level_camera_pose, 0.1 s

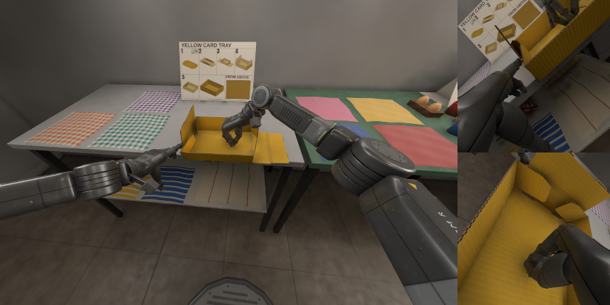R 7 410 459, 0 100 0, -97 0 23, 0, tips 12 42 123, 21 47 125, 4 50 125, -12 51 122, -28 90 109. L -215 423 329, 9 96 26, -29 27 -92, 96, tips 16 13 123, 30 -148 92, 4 -106 125, -13 -106 122, -28 -104 102. Base. Head 6 36. Camera 1267, -1 71 70, 100 2 0
R502603365500600500403500523000t500500500i500500500m500500500r500500500l500500500 L446606332509596526471527408096t500500500i500500500m500500500r500500500l500500500 B500500500 E500500

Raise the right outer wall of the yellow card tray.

R502605364500600500403500523000t504512496i500496498m500497499 L448606332509596526470528409096i496497494l500501501
